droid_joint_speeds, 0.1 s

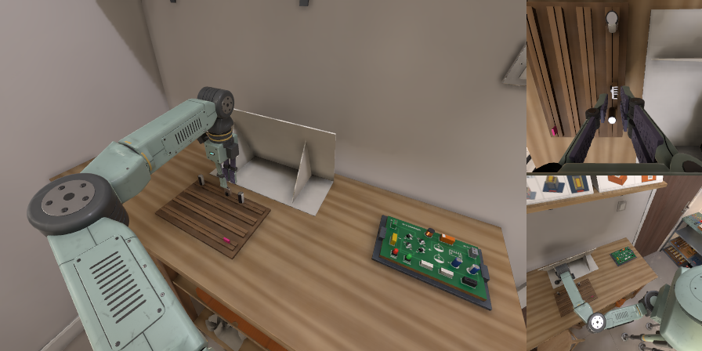R joints -53 101 86 81 79 95 -88, 797 121 82, 0 -1 -100, 86 -51 1, 20. Torso joints 618. Base. Camera 242 1 540, 78 1 -62, 1 -100 0

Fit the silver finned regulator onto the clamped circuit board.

[0.00, -0.02, 0.02, -0.01, 0.02, -0.02, 0.01, 0.83, 0.000, 0.000, 0.000, 0.00]
